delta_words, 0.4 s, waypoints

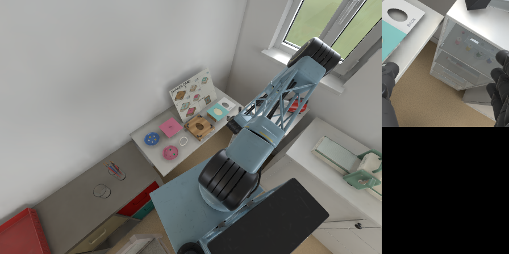R 362 972 692, 38 68 62, 92 -18 -36, 148, tips 0 -87 176, 30 85 178, 0 85 178, -30 85 178. Camera 1135, 0 84 54, 100 0 0

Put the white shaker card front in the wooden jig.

R left 27 down 14 away 94 tipnear 5 cw 7 tipleft 4 open 1t500499500i500500500m500500500r500500500
